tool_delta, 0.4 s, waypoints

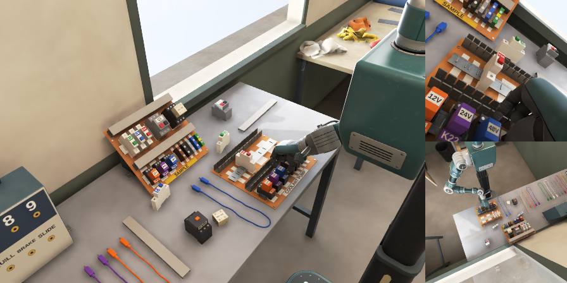R 213 824 809, -9 100 2, -71 -8 70, 18, tips 13 24 124, 15 68 125, 7 45 63, -10 43 56, -22 42 51. Base. Camera 883, -2 65 76, 100 3 0

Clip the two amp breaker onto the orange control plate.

R503504453500500500501t500499500i500501500m500499506r500497503l500500503 B500500500
